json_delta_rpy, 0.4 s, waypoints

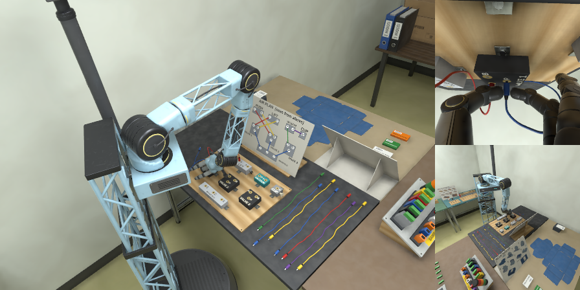R 341 382 67, -25 69 -68, -94 -34 0, 11, tips 0 -19 158, 30 103 172, 0 15 160, -30 102 173. Camera 99 -960 1393, 17 74 -66, 94 -32 -11

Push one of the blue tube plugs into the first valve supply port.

{"arm": {"position": {"x": -3.3, "y": 3.7, "z": -1.0}, "rotation": {"roll": -4.9, "pitch": -1.7, "yaw": -0.4}, "grip": 0.09, "thumb": {"thumb_x": 0.0, "thumb_y": -0.8, "thumb_z": -0.1}, "index": {"index_x": 0.0, "index_y": 14.0, "index_z": -9.0}, "middle": {"middle_x": 0.0, "middle_y": 2.3, "middle_z": 0.0}, "ring": {"ring_x": 0.0, "ring_y": 14.0, "ring_z": -9.0}}}
